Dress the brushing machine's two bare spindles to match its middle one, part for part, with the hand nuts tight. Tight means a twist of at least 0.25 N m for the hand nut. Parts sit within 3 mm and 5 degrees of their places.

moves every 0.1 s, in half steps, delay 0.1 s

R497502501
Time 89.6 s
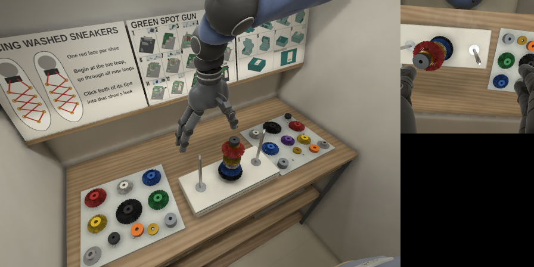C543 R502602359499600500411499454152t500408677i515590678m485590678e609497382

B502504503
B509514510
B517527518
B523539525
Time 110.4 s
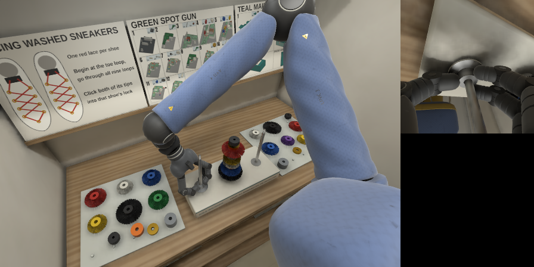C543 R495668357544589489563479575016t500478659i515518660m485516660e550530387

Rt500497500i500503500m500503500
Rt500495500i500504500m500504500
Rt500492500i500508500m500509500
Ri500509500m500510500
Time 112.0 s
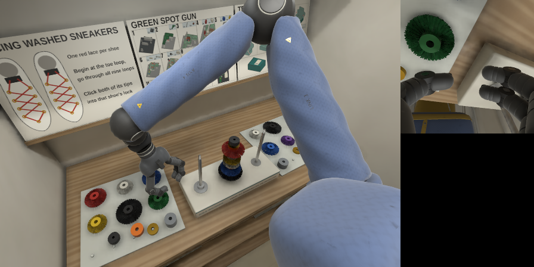C543 R464664354531595492565485574037t500469659i515529660m485529660e537530381

R409514458507500529500
R410516456507500529500
R413516455507500529500
R416518457506500526500
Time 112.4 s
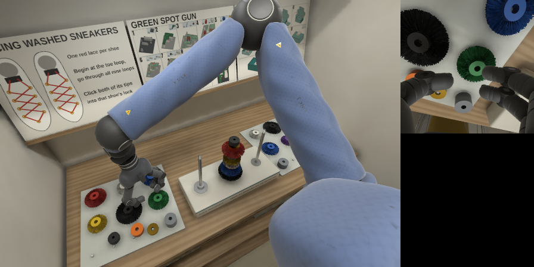C543 R444667345512599497567494574037t500469659i515529660m485529660e530533381

R420518462504500521500e459516488
R435518473502500513500
R452514480
R475508491
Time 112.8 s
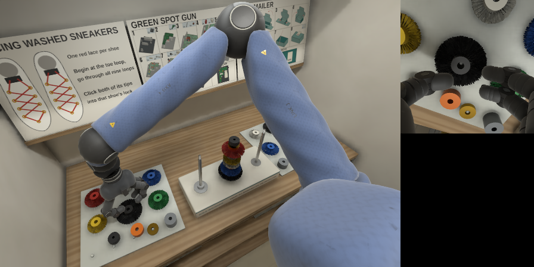C543 R428670338501600500567499574037t500469659i515529660m485529660e521537378

R493502496501500503500
hold
hold
R500514500
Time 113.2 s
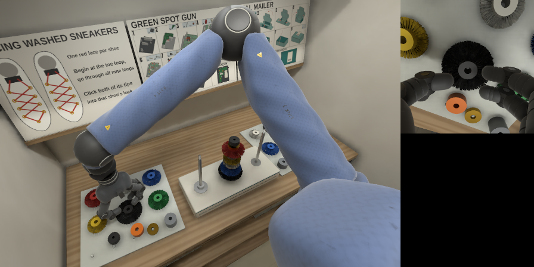C543 R426671337501600500567500574037t500469659i515529660m485529660e518538377

R499530502
R499536502
R502532501
R503522499
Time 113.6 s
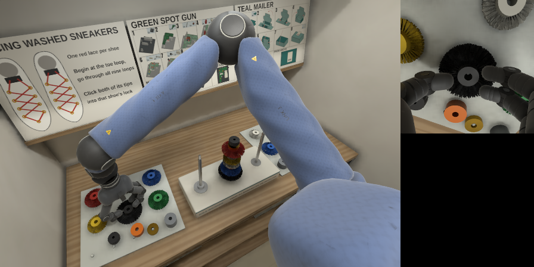C543 R425677337500600500567500574037t500469659i515529660m485529660e516541379

R501516498
hold
hold
R503500499
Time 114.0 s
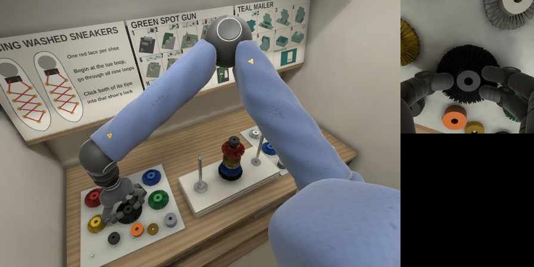C543 R425680337500600500568500574037t500469659i515529660m485529660e515544379

hold
Rt500506500i500496500m500496500
Rt500507500i500495500m500495500
Ri500495500
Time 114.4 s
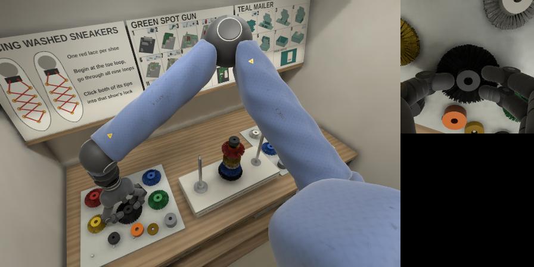C543 R425680337500600500567500574033t500472659i515528660m485527660e515543380

Ri500495500m500495500
Rt500502500i500495500m500495500
Ri500495500
Rt500498500i500499500m500501500
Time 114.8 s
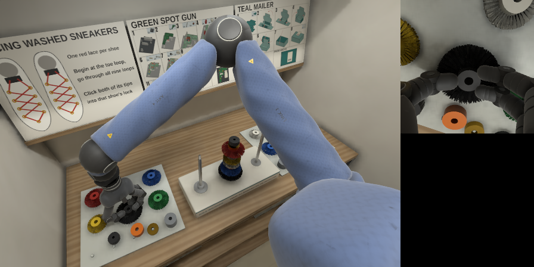C543 R425680337500600500567500574024t500476659i515522660m485522660e515543380

Rt500500498i500499499m500499499
Rt500503497i500497498m500497498
Rt500503498i500498498m500497499
Rt500504499i500497499m500496499
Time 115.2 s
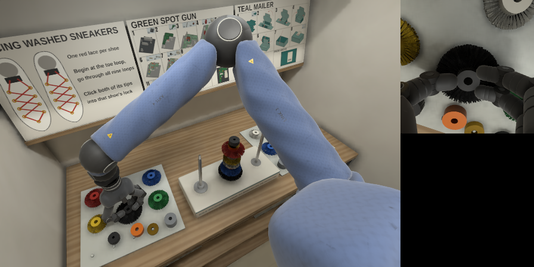C543 R425680337500600500567500574023t500476658i515521660m485522659e515544380

Ri500497499
hold
Ri500496499
hold
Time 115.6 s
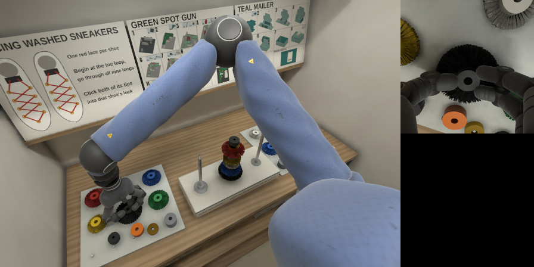C543 R425680337500600500567500574022t500476658i515521660m485521660e515543380

R503498499
R503482499
R504462500
R508440502e530460487
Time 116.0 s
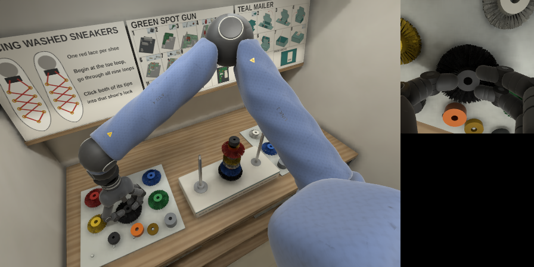C543 R426677337500600500567500574022t500476658i515521660m485521660e516543379

R514422503
R525410505
R537408507500500500500
R546410512t500504499i500496498m500496498
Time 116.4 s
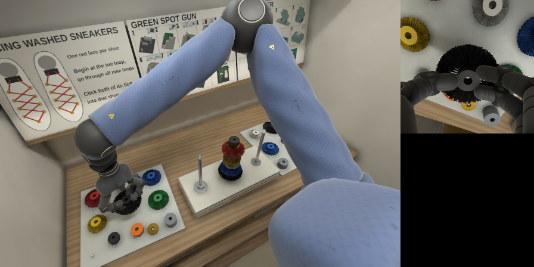C543 R429660338500600500568500574022t500476658i515521660m485521660e524533377

R552414513t500505498m500495498e574450491
R558418515i500495497e578454491
R565424516t500506498m500494498e584460494
R570430519498502499500e588464495
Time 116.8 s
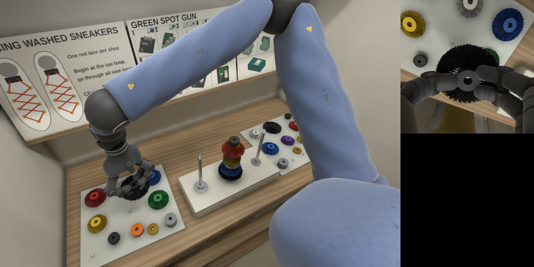C543 R441641342499600500567500574022t500476658i515521660m485521660e541523376

R576434520e591468494
R580438520
R582444521
R586450523
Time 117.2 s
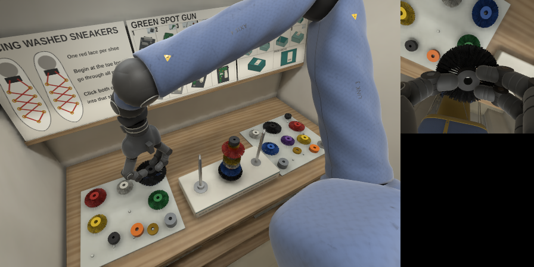C543 R457627346499600500568501573022t500477658i515521660m485521660e562516376

R588456522
R590462523e596488492
R592470524e597492491
R592480524e593500495
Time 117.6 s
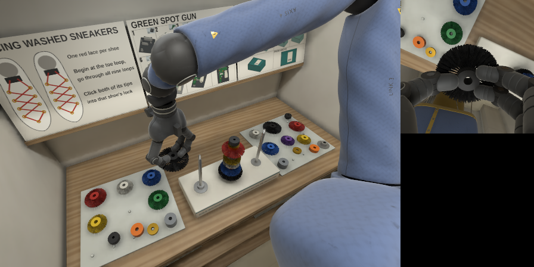C543 R476618352498600500568501573022t500477658i515521660m485521660e584514376

R586492523e583508499
R568502518e564510501
R549510511e543510501
R524510507
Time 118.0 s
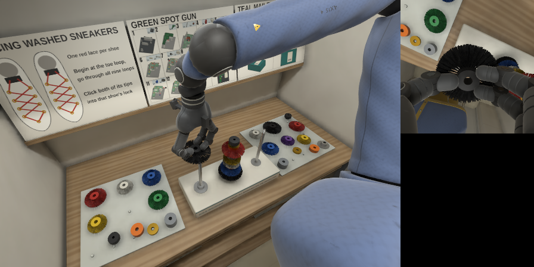C543 R493616357499600500568501573022t500477658i515521660m485521660e603516376

R508504502t500503499i500496498m500495497
hold
hold
hold
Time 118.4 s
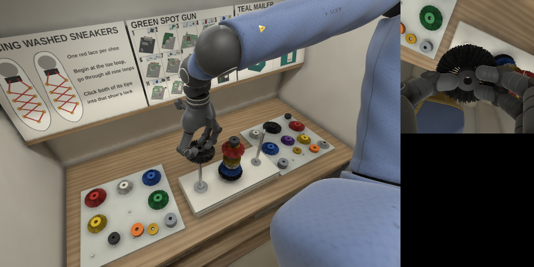C543 R495617357499600500568500573022t500476658i515521660m485521660e606516376

hold
R498502499
hold
hold
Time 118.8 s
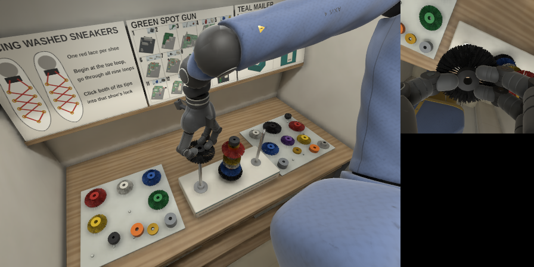C543 R495617357500600500568500573022t500476658i515521660m485521660e605516376

hold
R498506496499500497500
R498512496498500496500
R498518496
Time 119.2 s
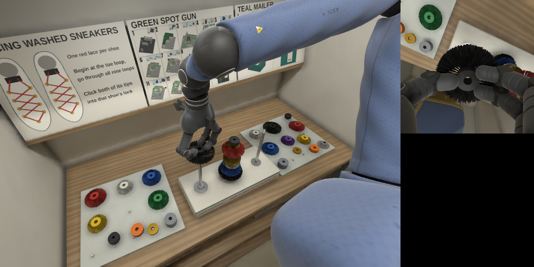C543 R494618357501600500568500573022t500476658i515521660m485521660e604516376

R499524497
R501530498
R500534500499500497500
R498542499494500485500
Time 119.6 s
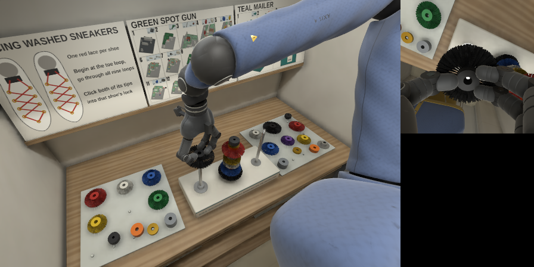C543 R494624357502600499568500573022t500476658i515521660m485521660e602518379

R497548498488500473500e412494505
R496552500485500466500e391494503
R498556499484500463500e383502503
R498558499484500463500e379510503
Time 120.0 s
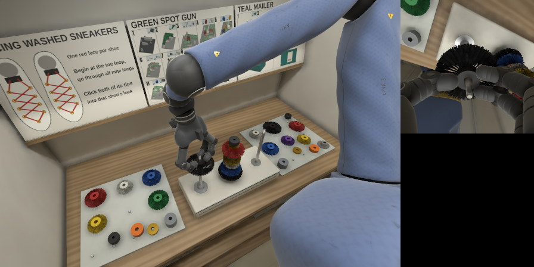C543 R494634357522597490567492574022t500476658i515521660m485521660e586518381

R498558499486500467500t500504499e383514503
R499558497491500479500i500495499e420522515
R502562497t500505498m500495497e459532527
R504574498t500505498i500494498m500498500e477542537
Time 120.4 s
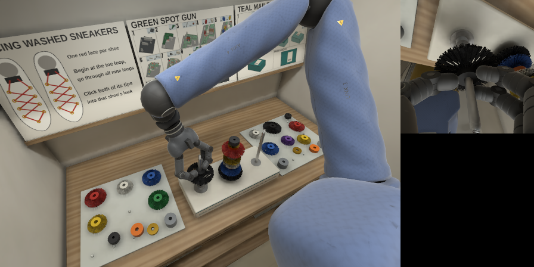C543 R494646357540590482565486574020t500477659i515521660m485517658e564521382

R504582498e479548541
R504564498e487538532
R504536498
R502514497t500506498i500492498m500498500
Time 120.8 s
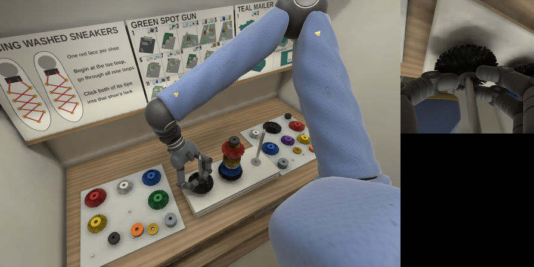C543 R494661357541589482565485575019t500477659i515521660m485516658e558530389

hold
hold
hold
R504500498t500504498i500494497
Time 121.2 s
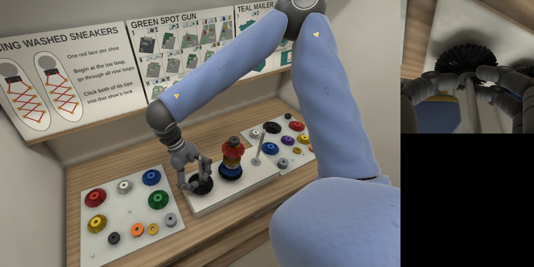C543 R494662357540590482565486575019t500477659i515521661m485516659e558531390

R504498498t500501499i500498499m500500499
Rt500499500i500501500m500501500
Rt500498500i500503500m500503500
Rt500497500i500504500m500504500
